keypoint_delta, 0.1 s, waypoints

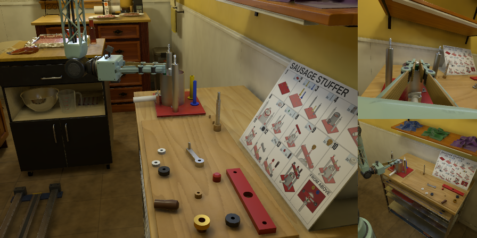R -77 347 1274, 100 -1 -10, -10 0 -100, 12. Base. Camera 1378, 0 41 91, 100 1 0

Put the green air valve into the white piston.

R500501500501502509499502491 B500500499
